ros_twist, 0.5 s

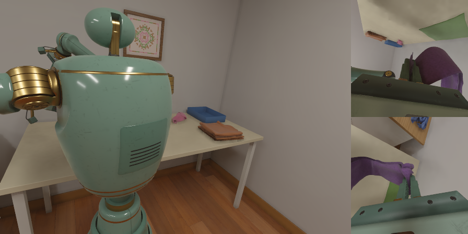R 532 91 415, 58 23 -78, 73 27 63, 7. L 387 79 276, 25 -88 -40, 96 27 2, 4. Base. Camera -566 320 564, 64 -70 -31, -71 -70 11

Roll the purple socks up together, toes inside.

right_twist: {linear: {x: -0.003, y: -0.001, z: -0.098}, angular: {x: -0.09, y: 0.20, z: -0.02}}
right_gripper: {position: 0.004}
left_twist: {linear: {x: -0.007, y: -0.024, z: 0.043}, angular: {x: -0.05, y: 0.00, z: -0.01}}
left_gripper: {position: 0.000}
cmd_vel: {linear: {x: 0.000, y: 0.000}, angular: {z: 0.000}}
